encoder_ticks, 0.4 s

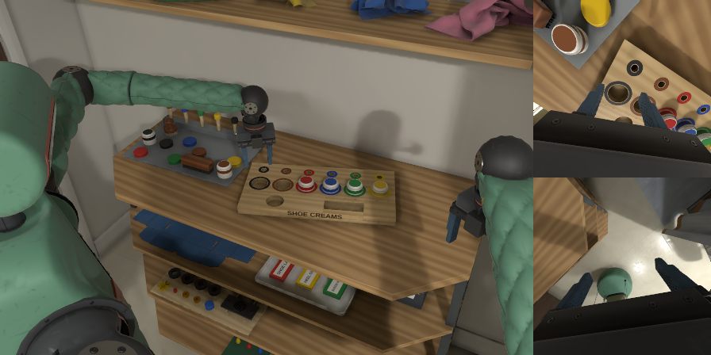R joints 70 48 -52 107 -97 115 -127, 752 -288 1080, 0 0 -100, 0 -100 0, 110. L joints 81 68 -89 108 84 -84 104, 716 441 889, 1 0 -100, 90 -44 1, 61. Torso joints 642. Camera 102 -636 1773, 41 68 -61, 84 -54 -5
2847,2597,1457,3264,944,3359,598,110,2972,2826,1038,3280,3004,1097,3231,61,642

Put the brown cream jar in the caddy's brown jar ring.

2847,2597,1457,3263,943,3359,596,110,2945,2932,1051,3312,3006,1106,3272,61,642
